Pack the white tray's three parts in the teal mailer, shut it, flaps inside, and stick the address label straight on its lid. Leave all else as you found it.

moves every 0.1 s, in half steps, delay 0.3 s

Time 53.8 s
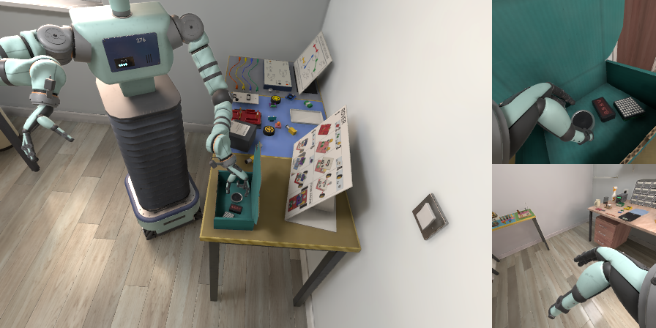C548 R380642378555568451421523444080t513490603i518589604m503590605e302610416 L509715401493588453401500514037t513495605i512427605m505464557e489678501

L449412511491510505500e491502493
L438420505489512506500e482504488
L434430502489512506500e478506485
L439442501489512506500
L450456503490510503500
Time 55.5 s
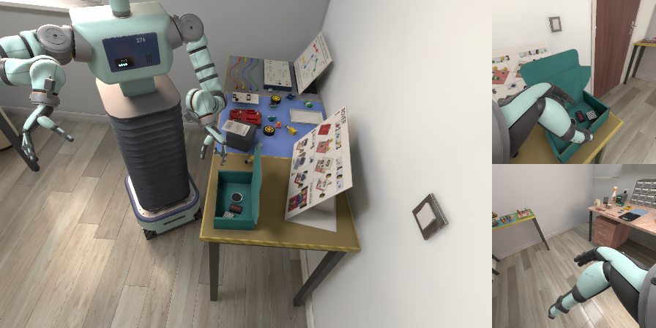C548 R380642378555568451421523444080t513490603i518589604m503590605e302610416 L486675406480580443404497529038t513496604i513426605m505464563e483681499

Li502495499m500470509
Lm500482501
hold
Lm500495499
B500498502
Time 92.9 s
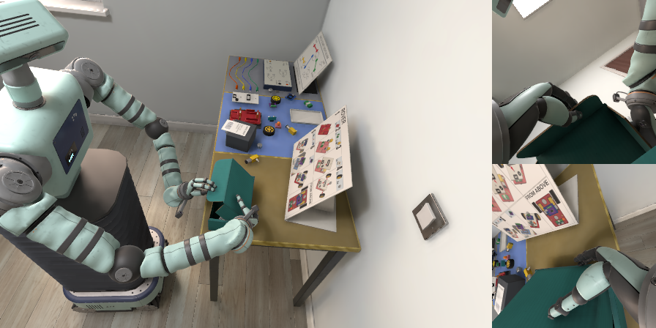C548 R516699378483518597561579496080t513489603i518589604m503589605e437680317 L487687383594483471517599498000t513460603i518450604m503449605e424690459

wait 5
R490498503496496486500 L496512501t501490496i500508497m500506498
R484500504492494473500 L492526501501500504500t500498499i500502499m500501499
R486500504493496479500 L494524501502500512500t500501500i500499500m500499500
R492498503497498490500m499493500 L498518500501500522500i500498500m500499500
R494498503499498496500 L500514502502498530500t500501500i500498500m500499500
R494498503499498496500 L500514502503498536500t500502500i500499500e501498524
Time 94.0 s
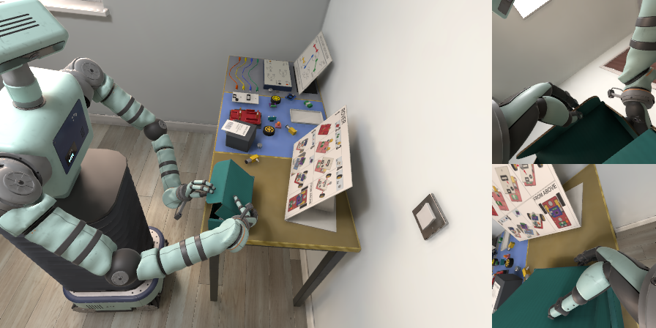C548 R515700378483524596570571495080t513489603i518589604m503589606e435682316 L486691383595485471515599499001t513462603i518449604m503448605e423691458

R494500503497498494500 L502516502503500538500t500510500i500494500m500498499
R494500503497498492500t499500500 L504518501504502540500t501515500i500492500m500498499
R492500503497498492500 L504516501504500540500t501515499i500492500m501499499
R492500503497498490500t498501500 L504514501504500540500t501512499i500498500
R490500503494496487500 L502512500503502538500t500503500i500502500
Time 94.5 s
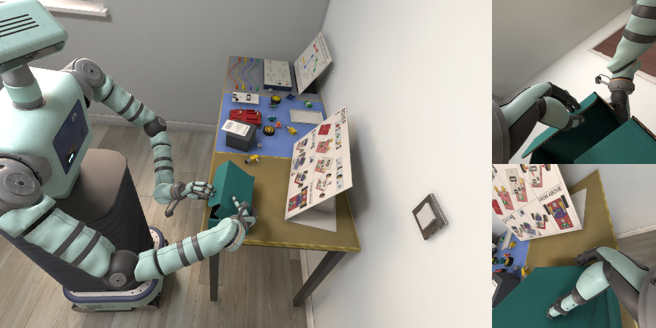C548 R514700378483527595575566494080t514489603i518589604m504590605e433684315 L486696383595513472487599500017t512471604i518443605m503438605e422692463

R490500503492494485500t498501500 L500512500503502538500t500498500i500505500m500503500e504492512
R490502503491496483500m499494502 L498514500505502536500t500496501e505494509
R488504504491496481500 L494512499504502530500m500501501e503498506
R488504504491496481500 L494512499501500524500m500500502e501500504
R490502503493496483500t497500499 L494512501503500518500
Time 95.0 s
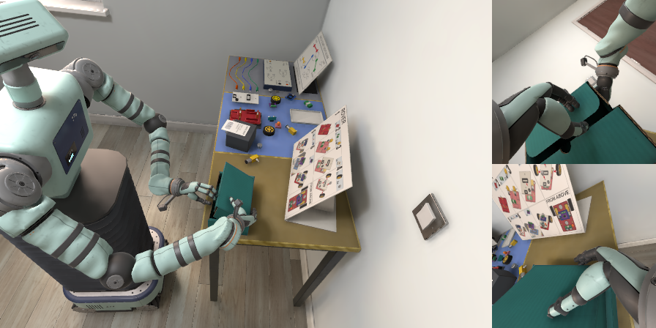C548 R513701378484534593582556494080t514490603i518589604m503589605e431685314 L486701383585545472454589503028t513481604i518441605m504439604e421692467

R492504503496498486500 L494512501502502512500m499497502
R492504503496498488500t496500499 L496512501501502508500
R494502503t496501500 L500508500m499496501
Rt496502500m499493500 L502502500501500504500
R496500503500500500500t496503500 Lm500496501
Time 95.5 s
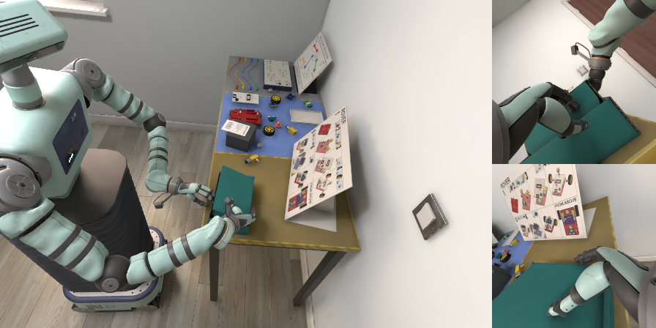C548 R511702378487542590590542493080t515490603i518589604m503590606e428688314 L483706383577558473440580504024t513479605i518443605m504441605e420692468

Rt496504500 Lm500495501
Rt496505501
Rt496505501
Rt495504501 L502498500m500495501
Lm500494501
hold
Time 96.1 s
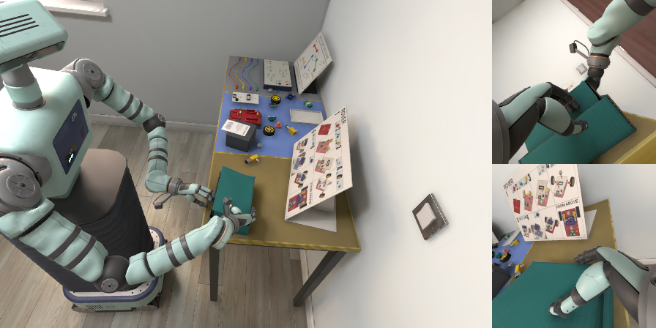C548 R511702378488542590591540493080t514492603i518589604m503591605e427689314 L483707383576559473439579504025t513479605i518443605m503441605e420693468

Lm500494501
Lm500494501
Rt494503500m499491502
Lm500494501
Lm500493501
hold
hold
Rm500490501
hold
hold
Rt493504500
hold
Lm500493501
Rm499490501
hold
Rm499489501
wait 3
Rt493504500
hold
Rt492504500m500489502
hold
hold
Rm500488501 Lm500492502
hold
hold
Rm499488501
hold
Lm499493501
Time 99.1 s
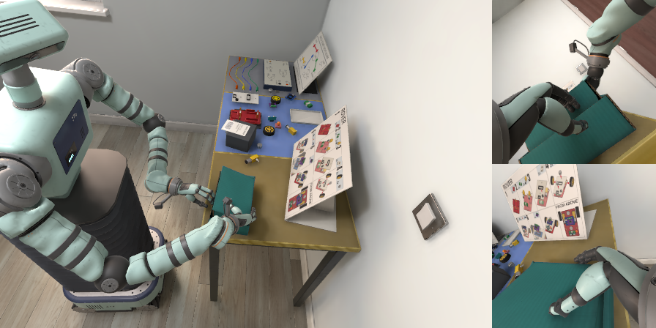C548 R512702378488542590591540493080t514492603i518589604m504590605e427689314 L483707383576559473439579504025t513479605i518443605m504439606e419693468

hold
Lm499494500
Rt491504500
hold
Lm500494501
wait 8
R495504497499504492500 L484492502
R495506491498506486500 L469486509m500493502
R491506493497504482500 L463474524500504502500m500494502
R492504499497502478500t494504500m500496501 L467466539503504504500m500498501
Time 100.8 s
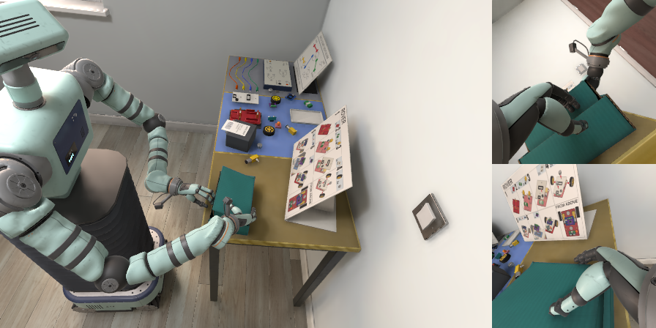C548 R512702378489542590591540493080t513492603i518589604m503589605e427689314 L483707383576560473439579504025t513479605i518443605m503439605e420693468

R494506501496502474500t496504500m500499500 L492458560505506503500m500506499e508466570
R494508501496500472500t497503500m501501500 L517454578505508505500m500509498e519442588
R494508503496500474500t498503500m501503500 L529452587507510505500e517430592
R496508503497500476500t499502500m501505500 L531450586507510505500e511422591
R496506501497500478500m500507499 L529452589507508505500m500502500e501412589
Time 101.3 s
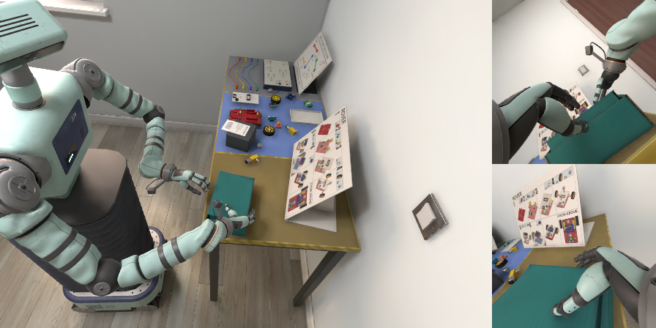C548 R511704377500545589597521489078t509494603i518589604m503581606e421694313 L477699394573562472437577509027t513479605i518443605m503436606e417690479

R496504501497502482500t500501500 L525456591507508505500e490406586
R498504500498502486500t500501500 L522464594507510507500e478404582
R498502500498500488500 L518470596507510507500e465406576
R500486500t497501500m500501500 L515476601507508505500e453410565
R504470499 L511482602507508505500e446418556
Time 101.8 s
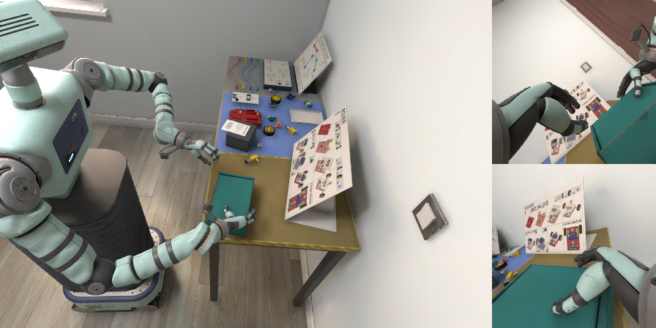C548 R511706377508547588599504489080t511494603i518589604m504588606e416697314 L484688416567567470435573518024t513479605i518443605m503442605e418668505

R504454497496502499500t499499501 L507484602507510507500e442428545
R503448495492504501500t501496501 L505488602507510507500e439440537
R501452494488508504500t502496500 L500492601507510505500e441456527
R499458490482512505500t502497499 L498496599507508505500
R496466488477516507500 L498500597505508505500
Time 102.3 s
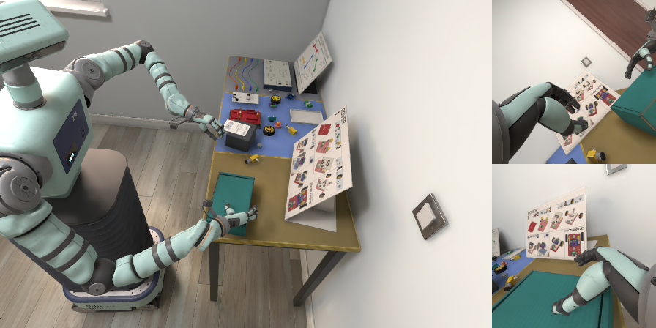C548 R511701377511548587599499488080t511494603i518589604m504589605e416697314 L487683444560574468432568529024t513479605i518443605m503442605e403644522

R494472487473518508500 L497502593505510505500
R494476485473518508500 L496504583507508505500
R496480484473516508500 L496502567505504503500
R496482484477514507500 L496500543502502502500
R496486486482512505500 L498498525502502500500
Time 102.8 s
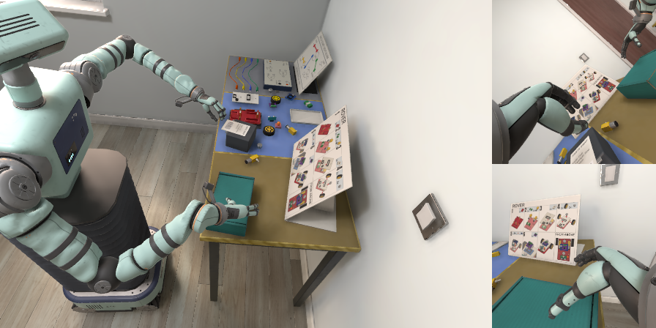C548 R512691373519566573597501474080t513490603i518589604m504589605e421694315 L486683474552579468432561540023t513479605i518443605m503442605e385643527

R497490490488508504500 L497496508
R497494494494504503500 L498496500
hold
R498496498498500500500
hold
